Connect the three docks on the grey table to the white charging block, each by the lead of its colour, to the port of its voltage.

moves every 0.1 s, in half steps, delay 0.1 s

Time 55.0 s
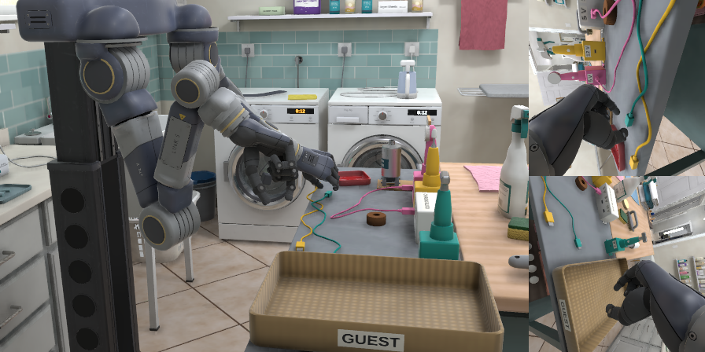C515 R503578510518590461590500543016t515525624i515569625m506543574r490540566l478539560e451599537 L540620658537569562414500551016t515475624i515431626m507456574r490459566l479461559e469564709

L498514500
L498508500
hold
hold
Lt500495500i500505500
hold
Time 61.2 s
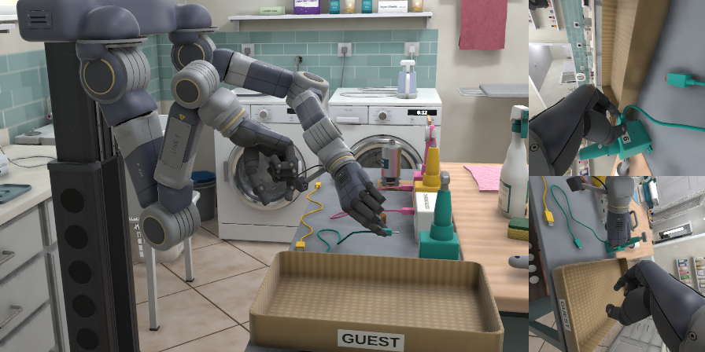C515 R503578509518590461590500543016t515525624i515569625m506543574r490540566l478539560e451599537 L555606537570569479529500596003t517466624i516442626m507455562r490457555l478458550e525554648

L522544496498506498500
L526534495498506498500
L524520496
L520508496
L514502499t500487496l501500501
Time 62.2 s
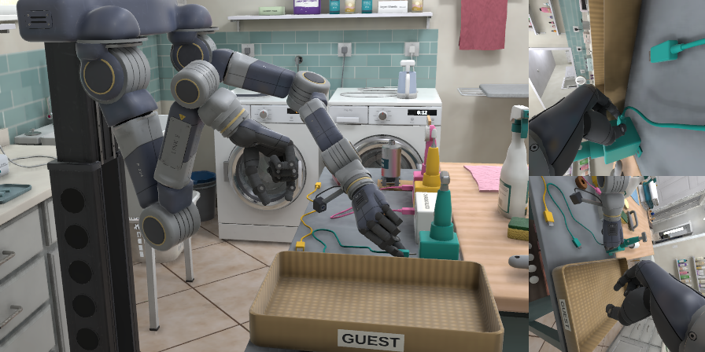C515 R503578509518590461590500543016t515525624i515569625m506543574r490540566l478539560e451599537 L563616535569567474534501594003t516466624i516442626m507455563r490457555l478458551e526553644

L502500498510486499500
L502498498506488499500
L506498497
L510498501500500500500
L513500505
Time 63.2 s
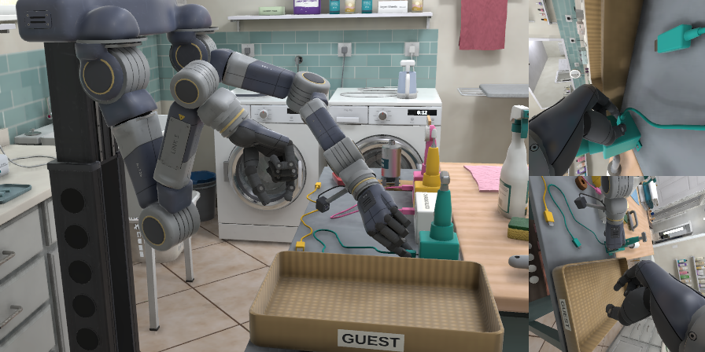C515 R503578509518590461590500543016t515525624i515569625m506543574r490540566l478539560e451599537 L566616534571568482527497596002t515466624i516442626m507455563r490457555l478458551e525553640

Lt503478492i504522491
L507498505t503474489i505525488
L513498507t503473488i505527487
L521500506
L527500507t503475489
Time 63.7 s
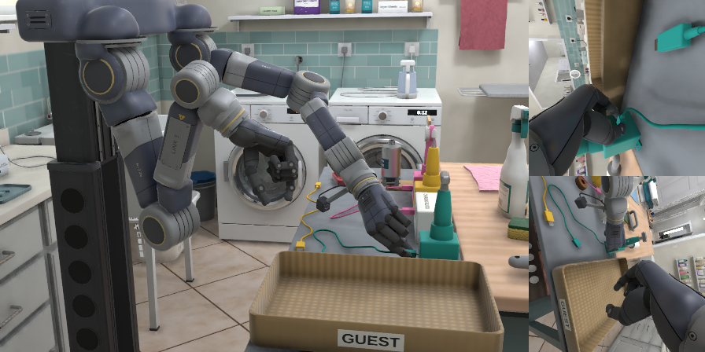C515 R503578509518590461590500543016t515525624i515569625m506543574r490540566l478539560e451599537 L567616534570569482528497596001t515465624i516442625m507455563r490457555l478458551e526552640

L531502511
L535502512
L542502514
hold
hold
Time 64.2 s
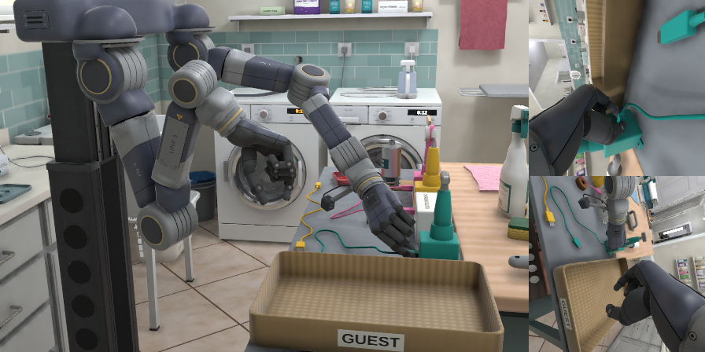C515 R502578509518590461590500543016t515525624i515569625m506543574r490540566l478539560e451599537 L569616534570569480529498596000t518463623i517440626m507455563r490457555l478458551e527548638

hold
L525504509
L513502509
L503502506
L496500502
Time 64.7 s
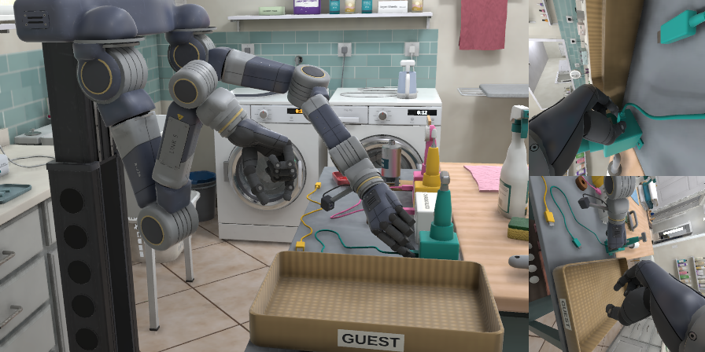C515 R503578509518590461590500543016t515525624i515569625m506543574r490540566l478539560e451599537 L568616534570569481528498596000t518462623i517440626m507455563r490457555l478458551e526550639

L496498502
hold
hold
hold
Lt502482493i503523491
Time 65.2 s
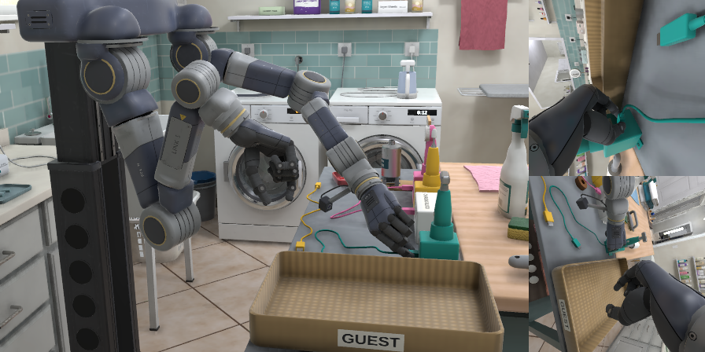C515 R504578509518590461590500543016t515525624i515569625m506543574r490540566l478539560e451599537 L568616534571568482527497596000t516463623i517440626m507455563r490457555l478458551e526552640

Lt501494498i501508498
Lt500501500i500499500
Lt500502500i500498500
Lt500503500i500497500
Lt500504500i500497500
Lt499507501i499493499m500501505r500502504l501502503
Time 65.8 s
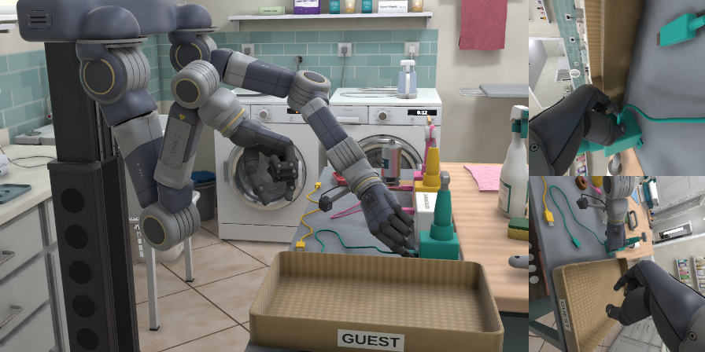C515 R503578509518590461590500543016t515525624i515569625m506543574r490540566l478539560e451599537 L568616534571568482527497596004t516465623i517437626m507455563r490457555l478458551e526552640

Lt499507501i498495499m500501506r500501503l500501502
Li498498499m499500506r500502506l500502505
Li499500500m499500506r500501504
Lt500502500m500501505
Lr500500502l500500502
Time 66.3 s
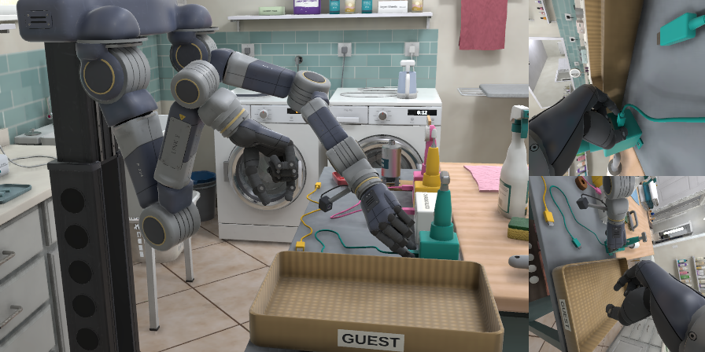C515 R503578509518590461590500543016t515525624i515569625m506543574r490540566l478539560e451599537 L568616534571568482527497596014t515473624i515431625m506456570r490459562l478460556e526552640

R498500502 L496496502m500500502r500500502
R503504512498500498500 L493486507r500500502l501500502
R513508525496500498500 L489474513r500500502
R525518546492500497500 L481456530r500500502e509476533
R537530563487502493500 L473442549500498500500l500500501
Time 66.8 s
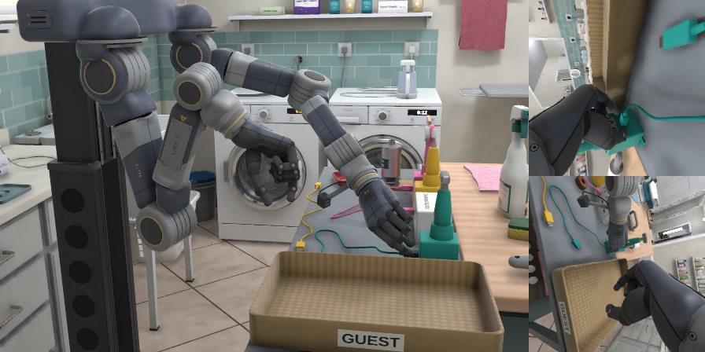C515 R505579511519590460590500543016t515525624i515569625m506543574r490540566l478539560e449600538 L567613535571568482527497596015t515475624i515431626m506457574r490459565l479461559e526552642

R542538576483502492500 L469440568500492504500
R545542584483500492500 L466444582499486506500
R547548584483500490500 L469452590499480508500
R548554579483502490500 L469458592497476510500
R546560574483502490500 L471462591497474512500e476500575
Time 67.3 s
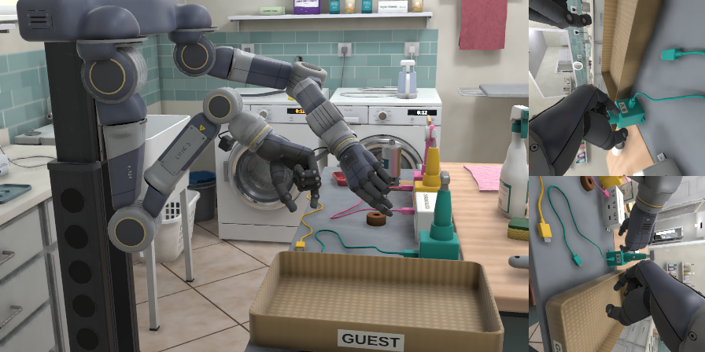C515 R517590531524582447591501542016t515525624i515569625m506543574r490540566l478539560e431603543 L559598554570571488518499598015t515475624i515431626m506457574r490459566l479461559e525548662

R541564570483500492500 L471466593497472512500e473494573
R534568559483500492500 L472468595499472512500e469496572
R525568544487500491500 L472470597499472512500e463496570
R513554525493500495500 L474474597497472512500e457494571
R503534510498500498500 L474476597497472512500
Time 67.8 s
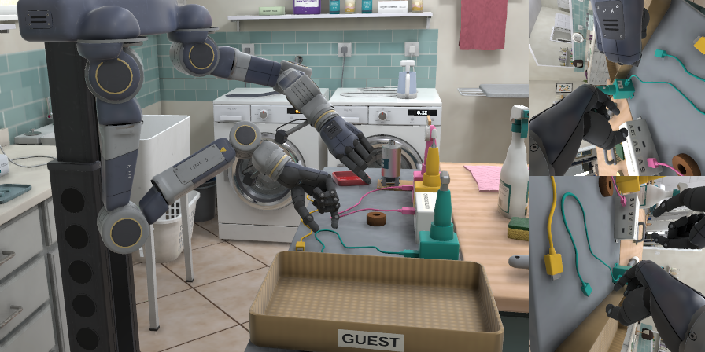C515 R528607547529571435591500540016t515525624i515569625m506543574r490540566l478539560e426603542 L551589581563578503493502600015t515475624i515431626m506457574r490459566l479461559e516548683

R500516502 L474476597499472512500
L474476599499472512500
L474480599497472514500e433480567
L476480599497472512500e425476568
L476482599497474512500
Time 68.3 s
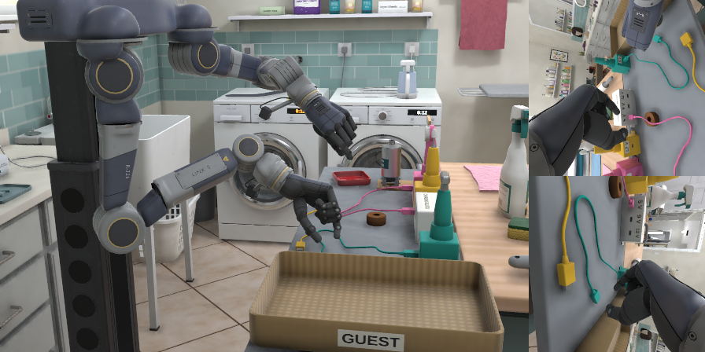C515 R529612549529570434591500540016t515525624i515569625m506543574r490540566l478539560e425602541 L544583609551585515467503594015t515475624i515431626m506457574r490459566l479461559e500545703

L476482599499474512500
L477484593499474512500
L480486582499478510500
L486490558499484506500
L492494535500490504500
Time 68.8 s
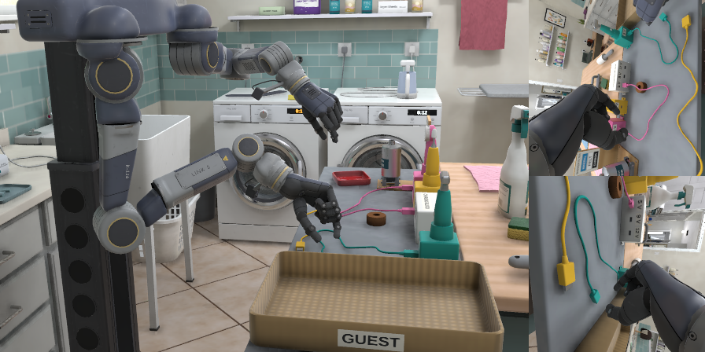C515 R529612549529570434591500540016t515525624i515569625m506543574r490540566l478539560e425603541 L538579635537590523445501584015t515475624i515431626m506457574r490459566l479461559e475540716

L495496515
L498498502500498502500
hold
hold
hold
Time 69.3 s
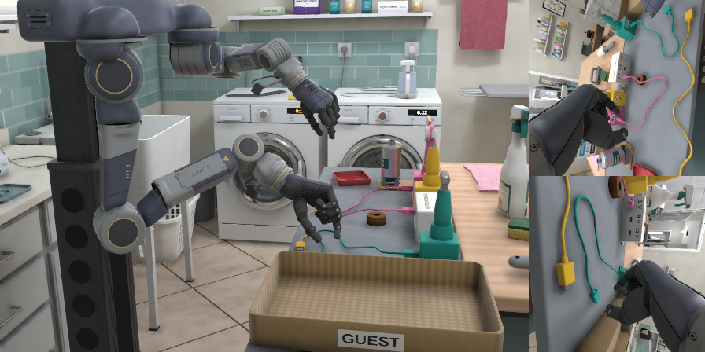C515 R529612549529570434591500540016t515525624i515569625m506543574r490540566l478539560e425603542 L537578640534591525441500581015t515475624i515431626m506457574r490459566l479461559e470539718

hold
hold
L496498496
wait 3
R501506492t500498500i500502500
R503514486498498500500
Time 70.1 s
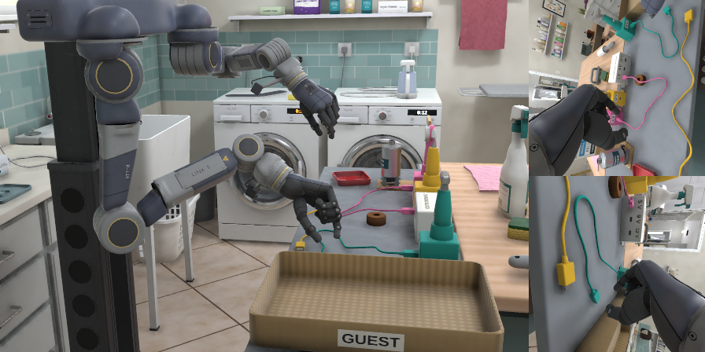C515 R529612549529570434591500541016t515525624i515569625m506543574r490540566l478539560e425603541 L536578640534591525441500581015t515475624i515431626m506457574r490459566l479461559e470539718

R502528484
R503538488500498498500
R501536492500498498500
R499528494
R498522496
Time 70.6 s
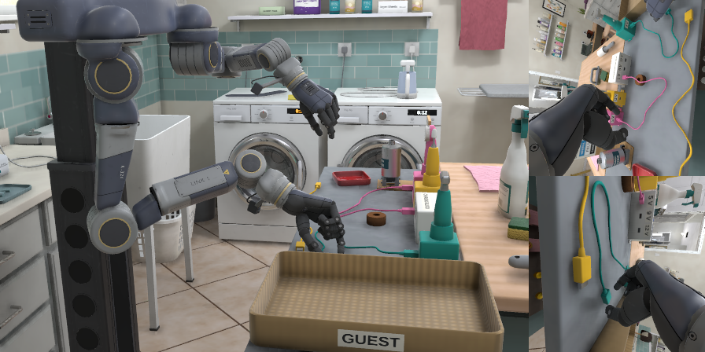C515 R530620546530569434591500542019t515523624i515570625m506543575r490540566l478539560e422602541 L536578640534591525441500581015t515475624i515431626m506457574r490459566l479461559e470539718

R498516498
R498508498
hold
hold
Rt500505500i499495500
hold
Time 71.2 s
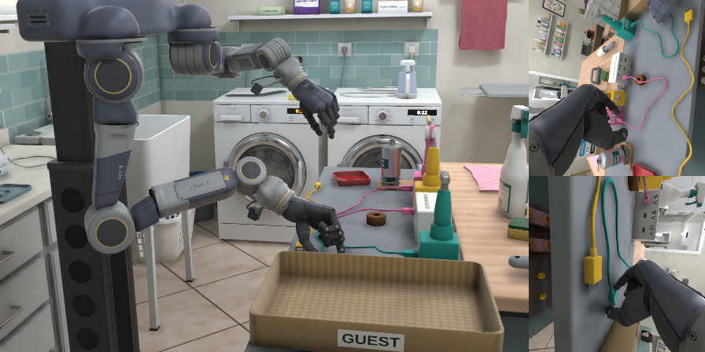C515 R530623546531569434591500542019t515523624i515570625m506543575r490540566l478539560e420602541 L536578640534591525441500581015t515475624i515431626m506457574r490459566l479461559e470539718

Rt500505500i500495500
Rt501504500i501494500
Rt501504500i501494500
Rt501504500i501494500
Rt500504500i501493500
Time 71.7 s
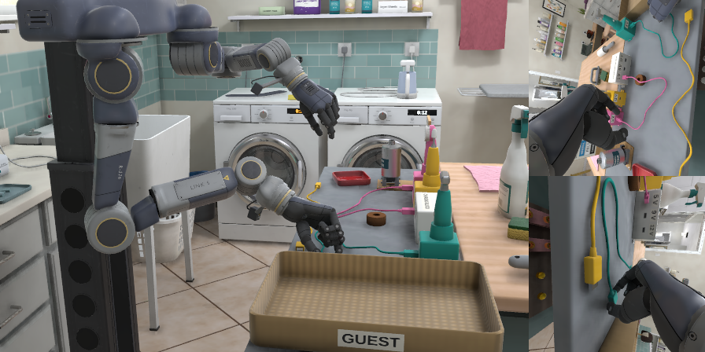C515 R530623546531569434591500542009t515530624i515563626m506543575r490540566l478539560e420602541 L536578640534591525441500581015t515475624i515431626m506457574r490459566l479461559e470539718

Rt500504499i501493498
Rt501514495i502484494m500500497r500500498l501500498
Rt503525490i505475488r500500497
Rt502521493i503481492m500500497l501500497
Rt501512496i502489496m500500497r500500497
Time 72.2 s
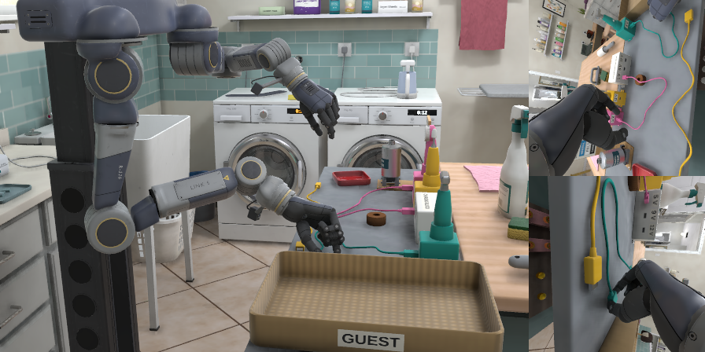C515 R530623546531569434591500542005t515532624i516560625m506543572r490540564l479539558e420602541 L536578640534591525441500581015t515475624i515431626m506457574r490459566l479461559e470539718

Rm500500497r500500497l501500497
Rm500500497r500500497
R498494500m500500497r500500497l500500498
R500482502500498500500m500500497r500500497l500500498
R503464506500492500500
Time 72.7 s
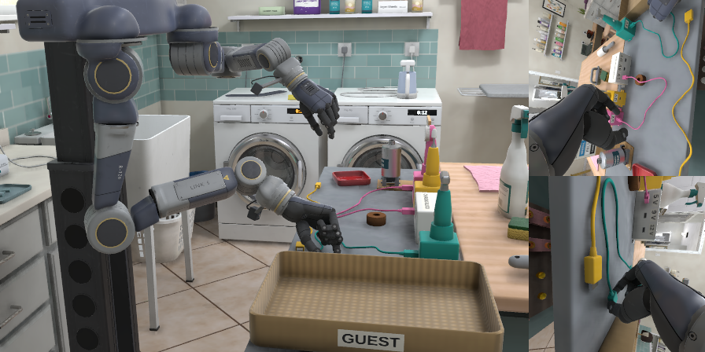C515 R530623546530569434591500542006t515531624i516560625m507544568r491540560l479539554e420602541 L536578640534591525441500581015t515475624i515431626m506457574r490459566l479461559e470539718

R505444512500484500500m500500497r499501498l500501498
R512436519500476500500
R519438528500470500500
R526446538500466500500t502512497m500501498r500501499l500501499
R531456545500464500500
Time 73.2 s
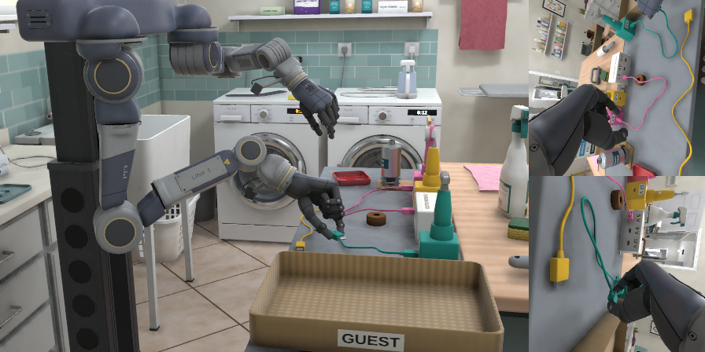C515 R534609551541569440582500557006t515532624i516560625m507544564r490541557l479540552e425603542 L536578640534591525441500581015t515475624i515431626m506457574r490459566l479461559e470539718

R533466549500466500500t502515496i502485495r500502499l500501499
R535472551502466500500t502518494i503483494
R538478552502464500500t502521492i503480492
R540486554500464500500t503523491i504478490
R540490554500464500500t503525490i505475489
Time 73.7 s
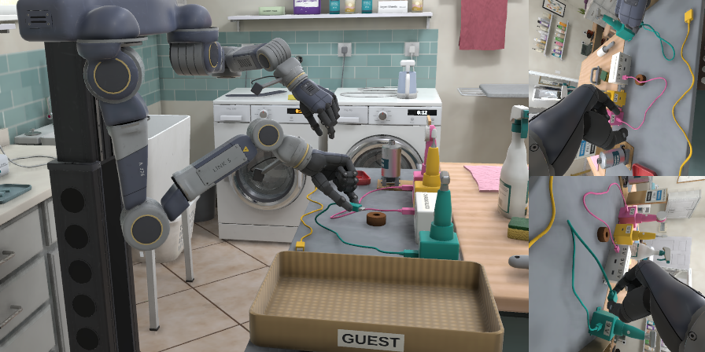C515 R545600565558569458559500581006t515532624i516560625m507545563r490543556l478542551e439602544 L536578640534591525441500581015t515475624i515431626m506457574r490459566l479461559e470539718

R542494554502466500500t503526489i505474488
R544500552502466500500
R544506552500464500500
R543510548500466500500
R540514540502470500500
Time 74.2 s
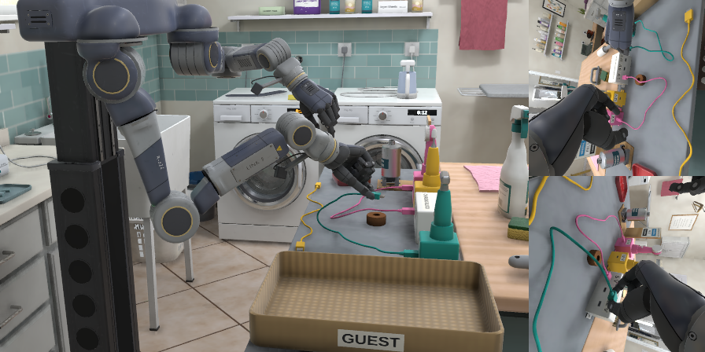C515 R557600581569569479528501596005t515533624i516560625m507545563r490543556l478542551e454599544 L536578640534591525441500581015t515475624i515431626m506457574r490459566l479461559e470539718

R533518529502476498500
R524518516502486498500
R511512507t504523491i504477490
R502504502t502515496i502485495r500501499
Rt502511497i502489496
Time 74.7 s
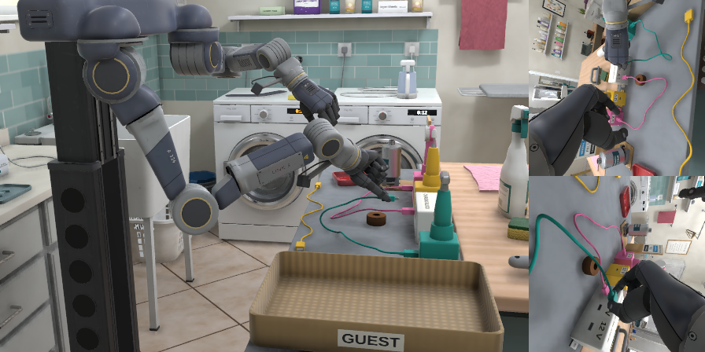C515 R566604589572569492511500599005t515532624i516560625m507545563r490543556l478542551e462595544 L537578640534591525441500581015t515475624i515431626m506457574r490459566l479461559e470539718

hold
hold
R498512498
R502526498502502498500
R510538495502506498500
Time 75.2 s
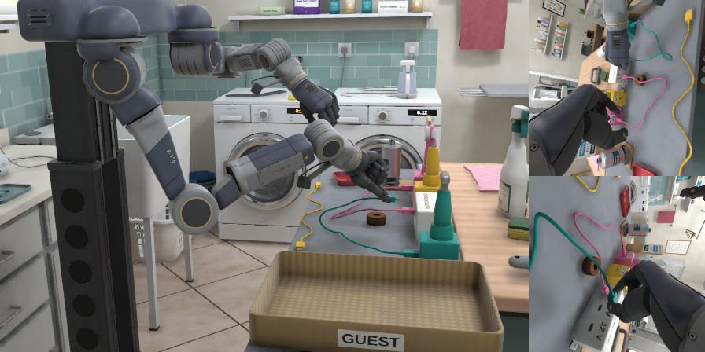C515 R566606589572569492511500599006t515532624i516560625m507545563r490543555l478542551e461595544 L536578640534591525441500581015t515475624i515431626m506457574r490459566l479461559e470539718

R517544494504508498500
R521534494
R521520494502502498500
R519508494
R516502494
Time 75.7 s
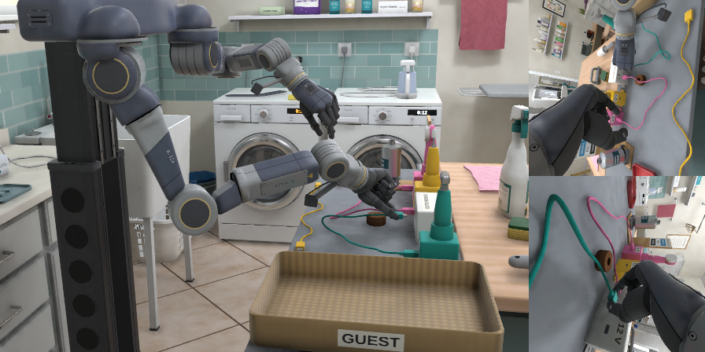C515 R572615588573568490515498599006t515532624i516560625m507545563r490543555l478542551e461595544 L536578640534591525441500581015t515475624i515431626m506457574r490459566l479461559e470539718

hold
R500498498
hold
hold
R500498500500502498500
R504498500
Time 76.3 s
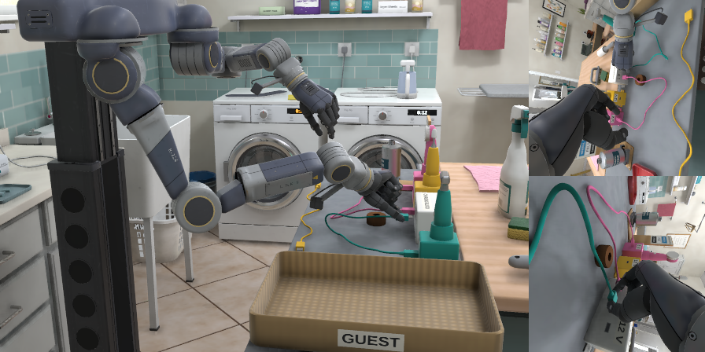C515 R574615587573568490516497599006t515532624i516560625m507545563r490543555l478542551e463594544 L536578640534591525441500581015t515475624i515431626m506457574r490459566l479461559e470539718

R506498497
R508498497
R508498495
R507498493
R509498491
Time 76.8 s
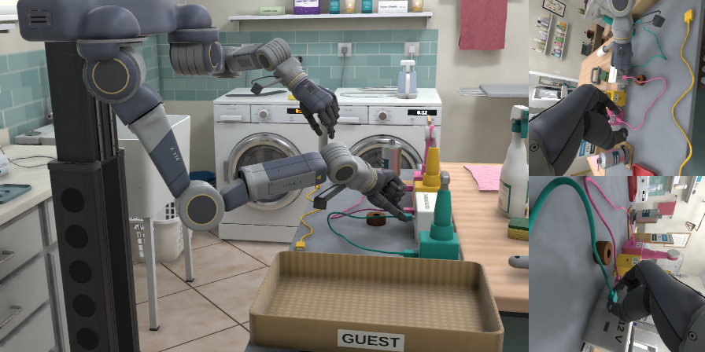C515 R576615587573567490516498599006t516532624i516560625m507545563r490543555l478542551e465594545 L536578640534591525441500581015t515475624i515431626m506457574r490459566l479461559e470539718

R509498489t501515495i502486495
R507498491t501518494i502483494
Rt502520493i503480493
Rt502523491i504478491
Rt503525490i505475489
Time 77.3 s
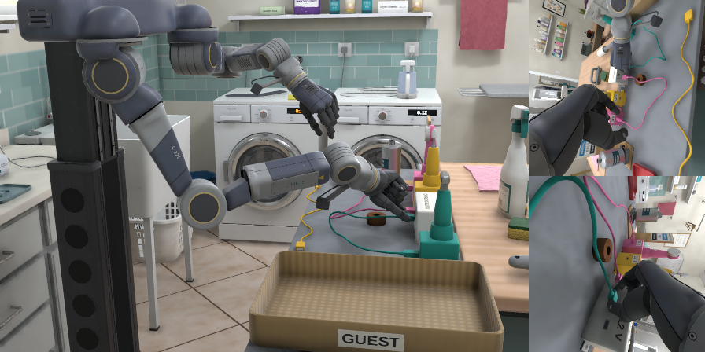C515 R577615587573568490516498599005t516533624i515561625m507545563r490543555l478542551e466593544 L536578640534591525441500581015t515475624i515431626m506457574r490459566l479461559e470539718

Rt502526489i505473488
R507498489
R513498487
R516498482
R522498478
R526498475t501523491
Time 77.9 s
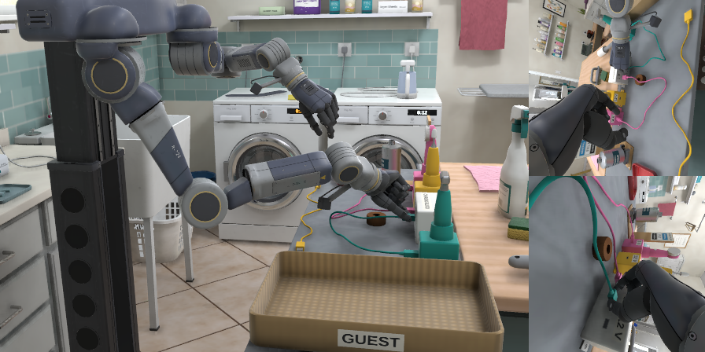C515 R578615586573568491515497599004t517534623i516561625m507545563r490543555l478542551e467592544 L536578640534591525441500581015t515475624i515431626m506457574r490459566l479461559e470539718

R527498473
R527498473 L504502496
hold
hold
hold
R518498482
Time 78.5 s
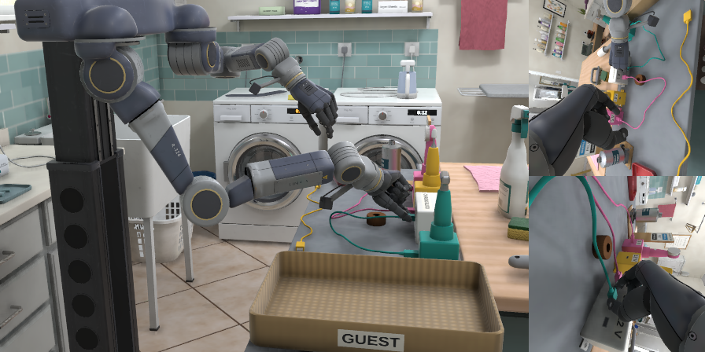C515 R579615586572568491514498599003t518536623i517563626m507545563r490543555l478542551e468592544 L536578640534591525441500581015t515475624i515431626m506457574r490459566l479461559e470539718

R509498489
R502498496
R496498498
R496498498t501523490
hold
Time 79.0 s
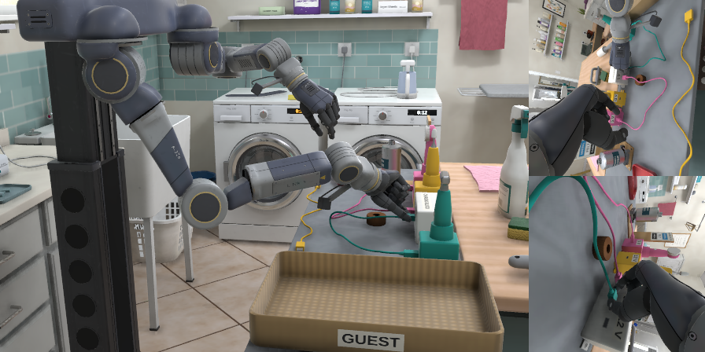C515 R578615586573568490516497599004t517535623i516562626m507545563r490543555l478542551e466593544 L537578639534591525442500581015t515475624i515431626m506457574r490459566l479461559e471539718

hold
hold
Rt502518493i503478492 L497496506
Rt501506498i501492498 L498492516e479486506
Rt500499500i500501500 L495488531
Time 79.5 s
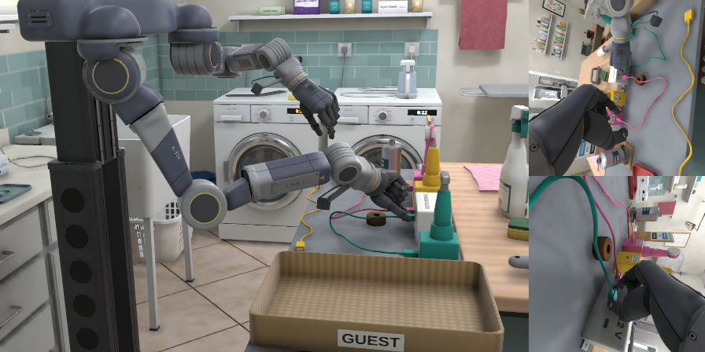C515 R578615586573567490516497599004t517535623i516562626m507545563r490543555l478542551e466593544 L537578640534591525441500581015t515475624i515431626m506457574r490459566l479461559e469539718

R498496498t500498500i500502500 L495486547
R492486499t500497500i500503500 L495484553
R484472500t500496500i500503500 L495484551
R468456497500506500500t499495500i499503499m500499505r500498504l500499504 L496486537
R451446495498512500500t499495501m500499506r500499503l500499503 L496492522
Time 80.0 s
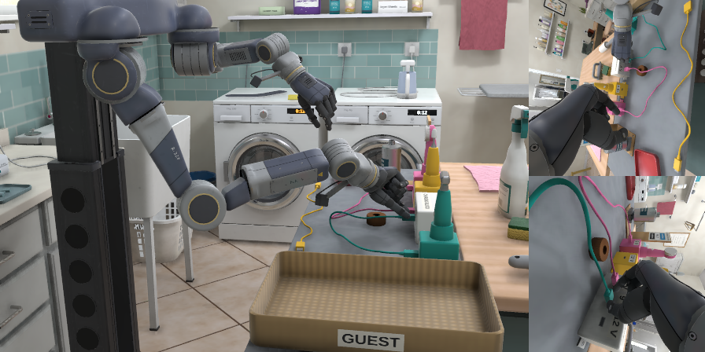C515 R577612586573567490516497599010t517531623i516566626m507545563r490543555l478542551e465594544 L536575652534591525441500581015t515475624i515431626m506457574r490459566l479461559e454536720

R445452494498522502500m500500506r500498506l501498505 L497496510
R449464493500532502500t499498501m499500506r500499503l500500503 L498498502
R451474493500536500500m499500505l500500503
R451480491500536500500i500499500m500499503r500500502l500500503
R451484489500538502500m500500502l500500502
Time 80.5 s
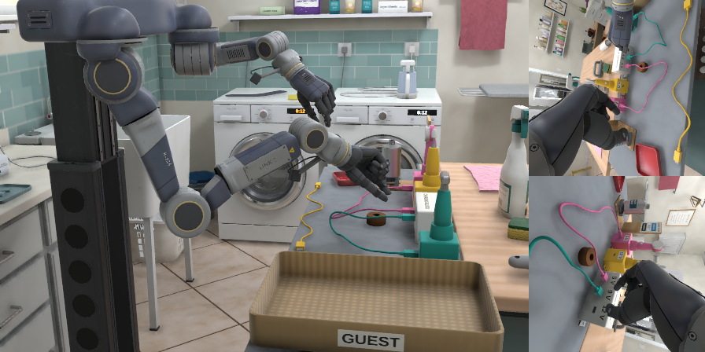C515 R563601584569568473538498592016t515526624i515569625m506544572r490541561l478540556e456598546 L536574656534591525441500581015t515475624i515431626m506457574r490459566l479461559e451536720

R449486489500538502500r500500502
R449488489500538500500r500500502l501500501
R448492487500538500500r500500502
R450496487500538500500
R450498487500538502500r500499501l500499501
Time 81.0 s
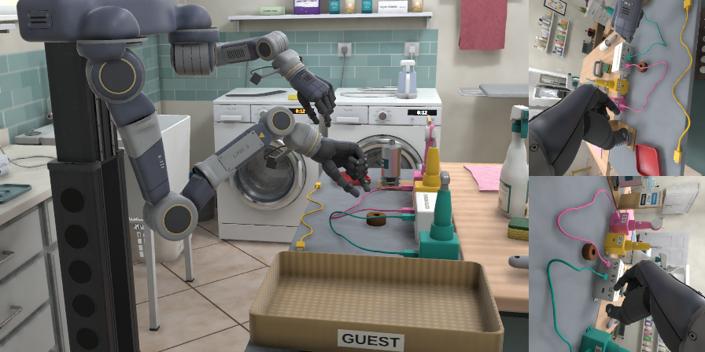C515 R549598580554568451568498573015t515526625i515568625m506543574r490541565l479540559e449600549 L536574656534591525441500581015t515475624i515431626m506457574r490459566l479461559e451536720

R450500487500536502500r500499501
R450504487498536502500
R450506487498538502500
R450508487500538500500
R452512485500538500500
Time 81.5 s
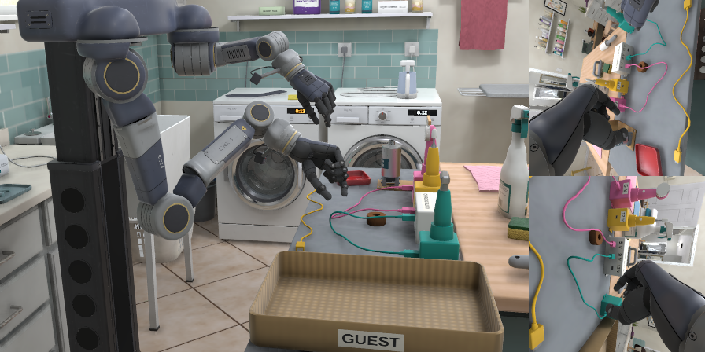C515 R535599576533569436589499545015t515526625i515568625m506543574r490540566l478539560e447600551 L536574656534591525441500581015t515475624i515431626m506457574r490459566l479461559e451536720

R452518485500536502500
R454520487500536502500
R458526486498536502500
R465532488498534502500
R471536489500530502500
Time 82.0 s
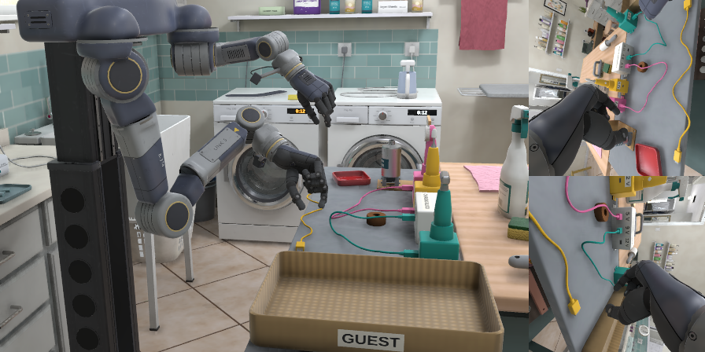C515 R522604572509569428599500512015t515526625i515568625m506543574r490540566l478539560e446600553 L536574656534591525441500581015t515475624i515431626m506457574r490459566l479461559e451536720

R479534492500520500500
R487528495500508500500
R492516497
hold
hold
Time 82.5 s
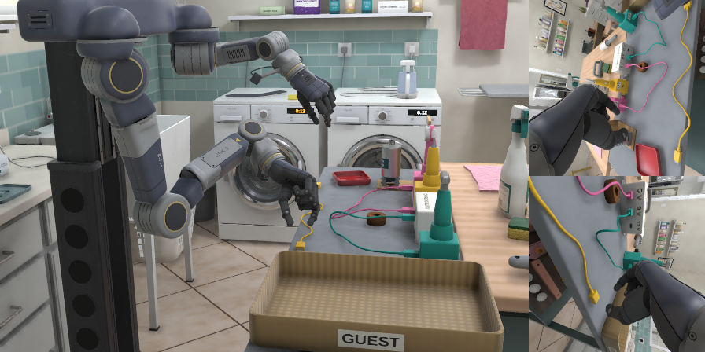C515 R517612571497569428600500496015t515526625i515568625m506543574r490540566l478539560e445601552 L536574656534591525441500581015t515475624i515431626m506457574r490459566l479461559e451536720

hold
R499504492t500498500i500502500
R499512486502500500500
R496528484
R494538484502498500500
R495536488
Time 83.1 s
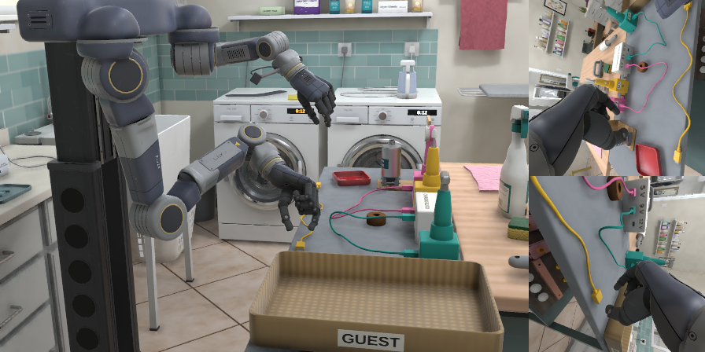C515 R517615569497569428600500497018t515524625i516570625m506544574r490540566l478539560e442601551 L536574656534591525441500581015t515475624i515431626m506457574r490459566l479461559e451536720

R497528494
R500522498
R498518498
hold
hold
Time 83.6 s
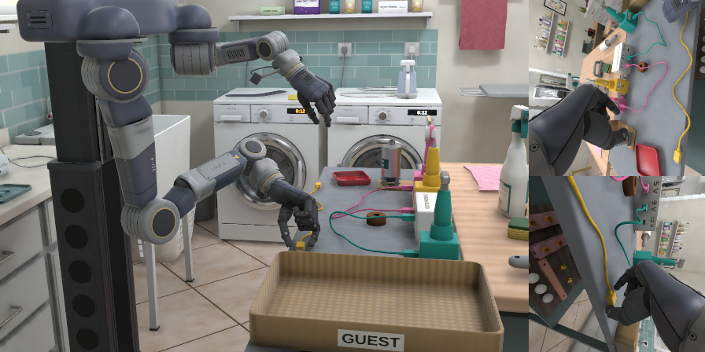C515 R517623567498570428600501497018t515524625i516570625m506544574r490540566l478539560e439602548 L536574656534591525441500581015t515475624i515431626m506457574r490459566l479461559e451536720

hold
Rt500506500i499496500
hold
Rt500506500i500496500
Rt500505500i500495500
Rt500504500
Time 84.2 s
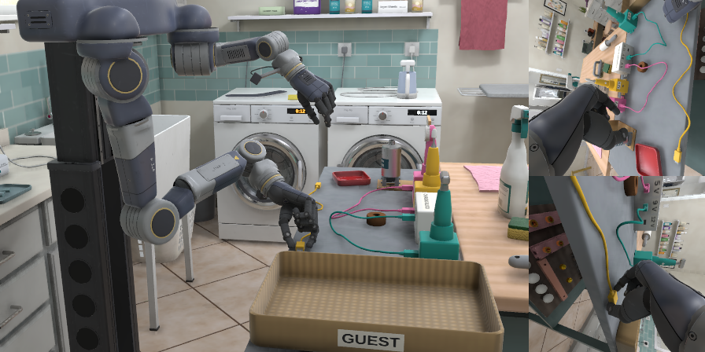C515 R516623567498570428600501497011t515529625i515567625m506543574r490540566l478539560e439602548 L536574656534591525441500581015t515475624i515431626m506457574r490459566l479461559e451536720

Rt500505500i500495500
Rt500501500i500499500
Rt501510497i502490497m500500499r500500499l500500499
Rt502521492i503480492m500500497r500500497l501500497
Rt503528488i505473488
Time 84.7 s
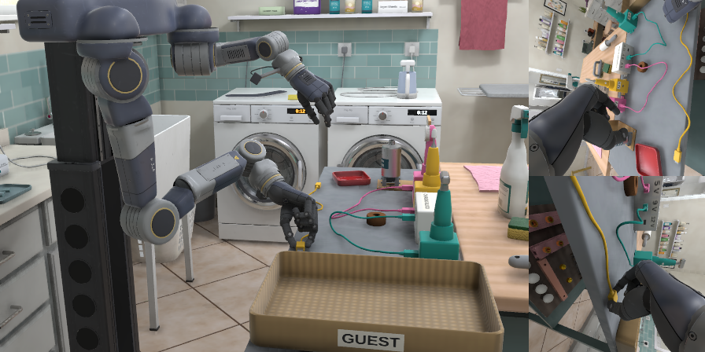C515 R516623567498570428600500497005t515533625i516563625m506544573r490540565l478539559e439602548 L536574656534591525441500581015t515475624i515431626m506457574r490459566l479461559e451536720

Ri505474489m500500497r500500497l501501497
Ri505474489m500500497r500500497l501501497
Rm500500497r500500497
Rm500500497r500500497l500500498
R502494498500498500500
R506484497500496500500m500500497r500501497l500500498
